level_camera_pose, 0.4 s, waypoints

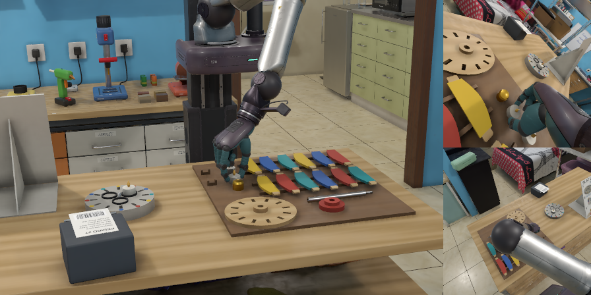R 17 533 1452, 0 100 0, -82 0 -58, 14, tips 15 26 125, 15 68 125, 6 43 74, -10 40 66, -22 40 59. Base. Camera 561, -1 30 95, 100 3 0
R504633613500600500418500442014t500500500i500500500m500500500r500500500l500500500 B500500500

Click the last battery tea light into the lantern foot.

R503630612500600500418500442000t501518495i502483495m500500495r500500495l501500497
